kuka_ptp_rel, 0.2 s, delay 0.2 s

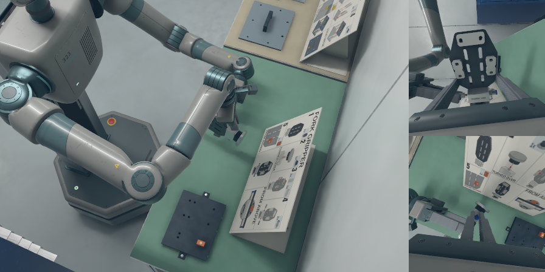R joints 85 15 -79 97 -106 94 65, 636 24 196, 21 7 -97, 26 -97 -1, 13. L joints 24 21 -19 91 -69 72 -155, 584 30 135, 0 -100 0, -12 0 -99, 105. Torso joints 759. Base. Camera 770 -591 1415, -16 40 -90, 94 35 -1

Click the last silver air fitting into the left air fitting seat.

R: PTP_REL {A1 -0.81, A2 0.17, A3 -0.50, A4 0.26, A5 -0.81, A6 -0.60, A7 0.14}
R: GRIP(0.0)
L: GRIP(95.0)
